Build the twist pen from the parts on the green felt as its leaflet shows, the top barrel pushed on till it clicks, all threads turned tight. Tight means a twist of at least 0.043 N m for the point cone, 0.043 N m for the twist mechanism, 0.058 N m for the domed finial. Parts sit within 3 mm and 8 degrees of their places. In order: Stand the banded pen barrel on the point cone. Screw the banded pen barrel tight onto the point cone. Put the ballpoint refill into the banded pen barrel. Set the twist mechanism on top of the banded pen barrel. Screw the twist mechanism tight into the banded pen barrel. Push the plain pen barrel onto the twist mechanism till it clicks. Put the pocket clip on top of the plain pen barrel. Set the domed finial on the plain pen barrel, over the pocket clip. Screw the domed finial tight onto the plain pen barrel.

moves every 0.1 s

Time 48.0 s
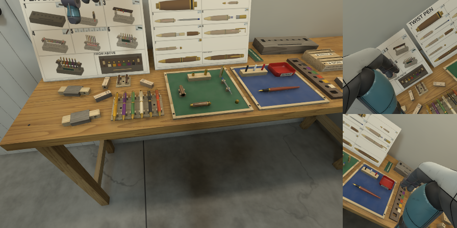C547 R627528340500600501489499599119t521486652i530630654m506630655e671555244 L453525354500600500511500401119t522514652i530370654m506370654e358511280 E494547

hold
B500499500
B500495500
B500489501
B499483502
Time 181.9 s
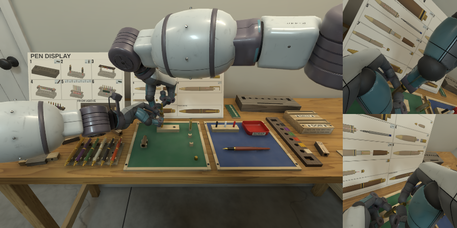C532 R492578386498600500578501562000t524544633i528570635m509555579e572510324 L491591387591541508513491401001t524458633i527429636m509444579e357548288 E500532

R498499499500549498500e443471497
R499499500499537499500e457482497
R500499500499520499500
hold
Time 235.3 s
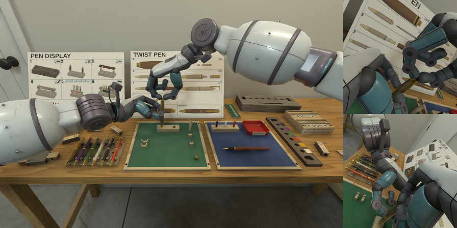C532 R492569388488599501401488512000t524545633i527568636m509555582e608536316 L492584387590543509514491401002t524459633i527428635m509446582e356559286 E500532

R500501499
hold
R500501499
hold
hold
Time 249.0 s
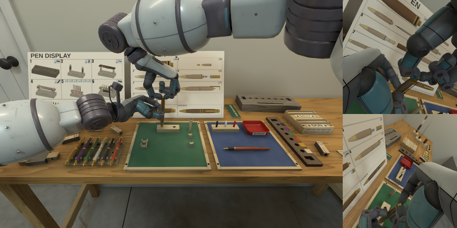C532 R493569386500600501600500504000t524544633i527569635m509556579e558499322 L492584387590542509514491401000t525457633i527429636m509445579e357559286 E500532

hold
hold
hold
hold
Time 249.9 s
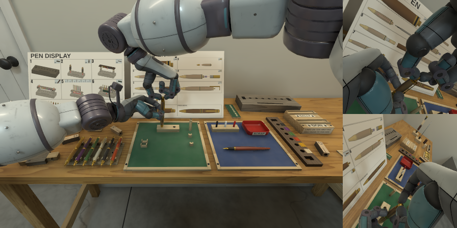C532 R493569385500600500600500504000t523542633i527571635m509556579e557499322 L492584387590542509514491401000t525457633i527429636m509445579e356559286 E500532

Rt500499500i500501500
Rt501496500i500504500
Rt501492501i499508500m500499505
Rt501493500m500500507
Rt500498500m500500507
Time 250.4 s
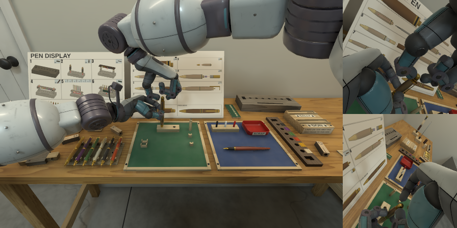C532 R493569385500600500600500504011t524536633i526578635m509555583e557499322 L492584387590542509514491401000t525457633i527429636m509445579e356559286 E500532

R500500500500497500500t500502500m500500507
R500500500500485500500m500499506e510491496
R501499500500471500500m500499505
R502498501500457500500
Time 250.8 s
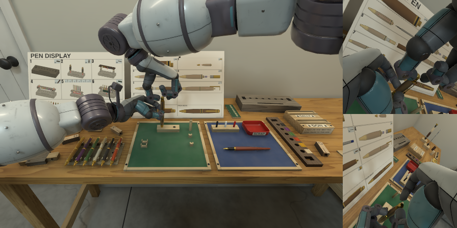C532 R493570385500600500599500517009t524537633i526579636m509554590e561496320 L492584387590542509514491401000t525457633i527429636m509445579e356559285 E500532

R501500501500448500500m500500502e547489489
R501500501500444500500
R501499501500444501500e557497486
R501499501500444501500
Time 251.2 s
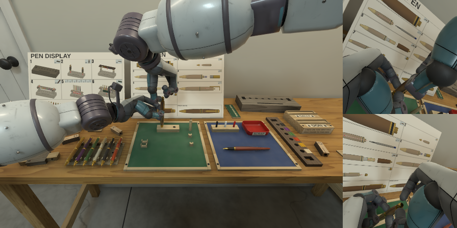C532 R493570386501600500557500582009t524538633i526579636m509554593e580493317 L492584387590542509514491401000t525457633i527429636m509445579e356559286 E500532

R501499502500444501500e559512486
R501500501500446501500
R500500501499448502500e547522489
R500501502499453502500
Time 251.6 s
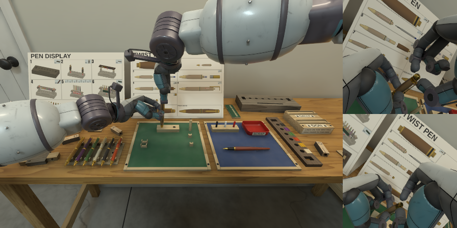C532 R493569386502600500494500600009t524538633i526579636m509554593e600499312 L492584387590542509514491401000t525457633i527429636m509445579e356560286 E500532

R499500502499457502500
R500501502500459502500e522527498
R500500502500461502500
R499500502499462502500
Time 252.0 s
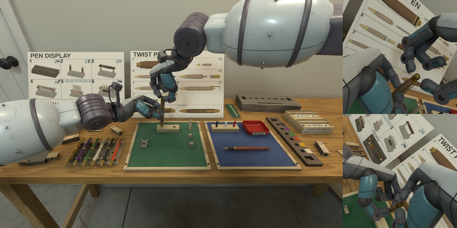C532 R493569387501600501434500575009t524538633i526579636m509554593e609509311 L492584387590542509514491401000t525457633i527429636m509445579e356559286 E500532

R499501501499462501500e502547511 Le500498500
R499501501499461501500
R499502501498460501500
R498501501498458500500 Lt505481492i505523483
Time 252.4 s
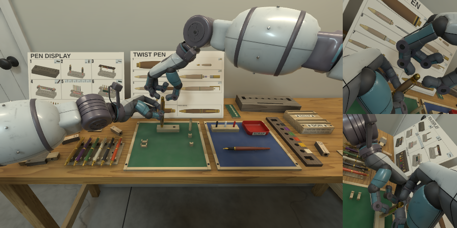C532 R493569387500600501405500531009t524538633i526579636m509554593e608525315 L492584387590543509514491401000t525457633i527429636m509445579e356559286 E500532

R497501500499455500500e466535520
R498500500499454500500
R499501500498458500500
R499500499498465500500
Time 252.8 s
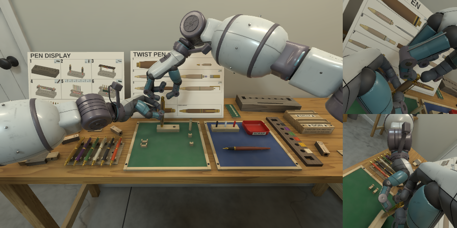C532 R493569387500600501402500478009t524538633i526579636m509554593e594536322 L492584387590543509514491401000t525457633i527429636m509445579e356559286 E500532

R498500499499479499500
hold
hold
hold
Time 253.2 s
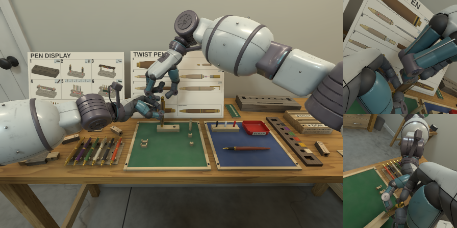C532 R492569387500600501411500454009t524538633i526579636m509554593e588537325 L492584387590542509514491401000t525457633i527429636m509445579e356559286 E500532

hold
hold
Ri500499500
R500500499t500503500i501496500
R499500499t500504500i501495500
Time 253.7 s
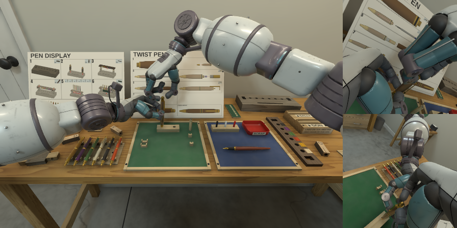C532 R492569387500600500411500455007t524538633i526578636m509554593e588537325 L492584387590542509514491401000t525457633i527429636m509445579e356559286 E500532

Rt500504500i501495500
Rt500503500i500495500
Rt500503500i500495500
Rt500503500i500495500
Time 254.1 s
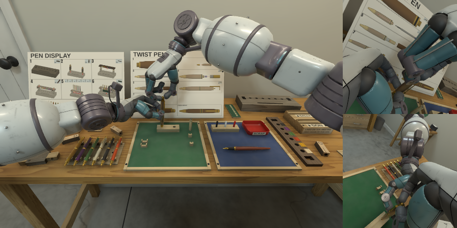C532 R492569387500600500411500455000t524542634i527571636m509554593e587537325 L492584387590542509514491401000t525457633i527429636m509445579e356559286 E500532

Rt500499500i500499500
R500500500500502500500t500503498i501496498m500500499
R501501500500513500500t501507496i502493495m500499496
R501501500500526500500t501510495i502490494e529497490
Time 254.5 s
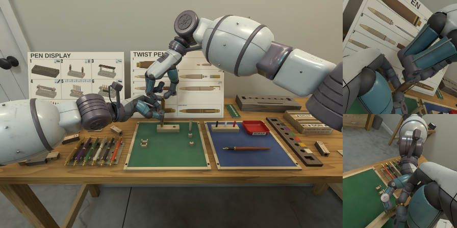C532 R492569387500600500410500457000t524543633i527570636m509554592e589537324 L492584387590542509514491401000t525457633i527429636m509445579e356559286 E500532

R502500500500538500500m500500496
R502500500501545501500t501510496i501490495m500500496e543487482
R502500500501546501500m500500496
R502500500501544501500m500500496
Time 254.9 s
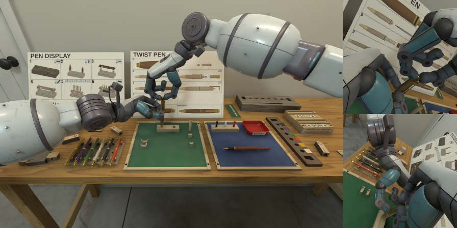C532 R492569387501600500401501516000t524544633i527570636m509554586e604532318 L492584387590542509514491401000t525457633i527429636m509445579e356559286 E500532

R501500500501543501500i502489494m500500496e523472485
R501500500501542500500
R501500499501541500500m500500497
R500500499501540500500e501480496
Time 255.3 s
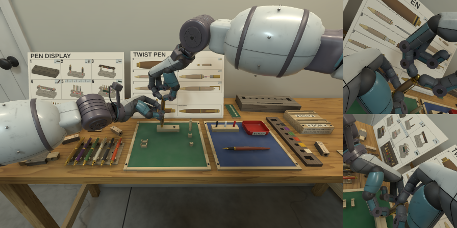C532 R493569387501600499426501567000t524544633i527570636m509554582e610521313 L492584387590542509514491401000t525457633i527429636m509445579e356559286 E500532

R500500499501542500500m500501498
R500500499501543500500
R500500499501546499500m500502498
R500500499501550499500e466479511
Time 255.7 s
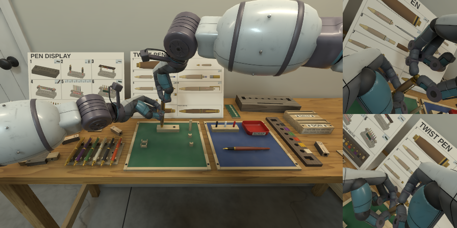C532 R493570387499600499476501597000t524544633i527570636m509555579e606515314 L492584387590542509514491401000t525457633i527429636m509445579e356559286 E500532

R499500499501553499500
R498500498501555498500e448479515
R498500498500556498500
R498500498500557498500e437484514
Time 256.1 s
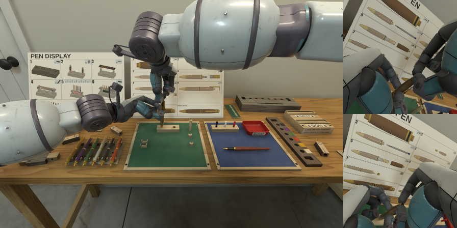C532 R493570386498600500548501588000t524544633i527570636m509556578e588509320 L492585387590543509514491401000t525457633i527429636m509445579e356559286 E500532

R498500499500557498500e436477508
R499500499500557497500e435475504
R498500499500552497500e441479501
R499500499500544498500e450483499
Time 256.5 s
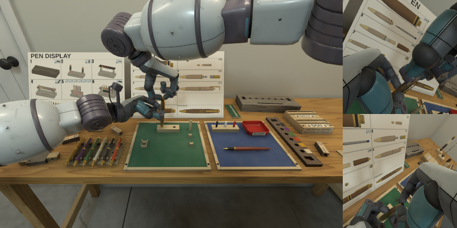C532 R493570386499600500595501531000t524544632i527570636m509556578e565501322 L492585387590542509514491401000t525457633i527429636m509445579e357559286 E500532

R499500500500530499500e467489498
R500500500499515499500
hold
Rt501505498i502492495
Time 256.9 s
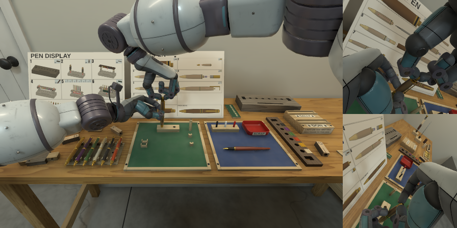C532 R493570386500600500600500504000t524544632i527570636m509556578e556498322 L492584387590542509514491401000t525457633i527429636m509445579e356559286 E500532

Rt501502499i501494496
Rt501502500i501495497
Rt500501500i500499500
Rt500501500i500501501
